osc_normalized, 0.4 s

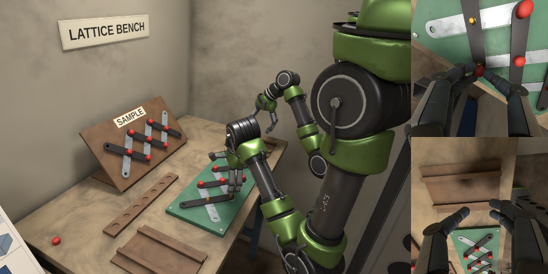R 374 -376 95, -1 0 -100, -100 -1 1, 35, tips 0 -26 145, 12 25 146, -12 26 147. L 347 18 52, -4 6 -100, 51 -86 -8, 9, tips 0 14 144, 12 -14 146, -12 -10 146. Base. Camera 119 702 613, 39 -79 -47, -88 -46 5

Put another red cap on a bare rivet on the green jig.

[0.000, 0.000, 0.000, 0.000, 0.000, 0.000, 0.45, 0.000, 0.000, 0.000, 0.000, 0.000, 0.000, 0.000, 0.000, 0.000, 0.005, 0.007, -0.007, 0.000, 0.000, 0.000, 1.00, 0.000, 0.000, 0.000, 0.000, 0.000, 0.000, 0.000, 0.000, 0.000, 0.000, 0.000, 0.000]
